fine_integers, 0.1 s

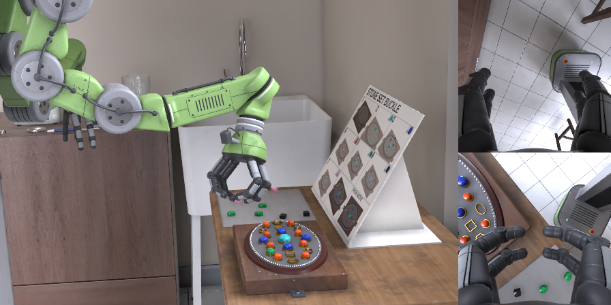R 369 -341 74, -38 -21 -90, -46 89 -1, 22, tips 18 -19 131, 18 19 130, -18 19 131, -18 -19 131. L 277 427 87, 0 0 -100, 0 -100 0, 126, tips 18 74 147, 18 -74 147, -18 -74 147, -18 74 147. Base. Camera -367 -1688 541, 46 86 -23, 87 -48 -4
36923,-34107,7355,6420,-26290,1567,2178,1842,-1925,13051,1842,1853,13048,-1842,1899,13083,-1842,-1884,13079,27749,42663,8659,-31403,7,36,12610,1842,7401,14657,1842,-7408,14653,-1842,-7408,14653,-1842,7409,14653,0,0,0

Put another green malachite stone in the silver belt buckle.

38380,-28974,6703,4947,-26653,1117,2181,1842,-1920,13051,1842,1860,13041,-1842,1845,13082,-1842,-1934,13084,27748,42657,8650,-31393,6,35,12610,1842,7401,14657,1842,-7409,14653,-1842,-7409,14653,-1842,7409,14653,-1,3,0
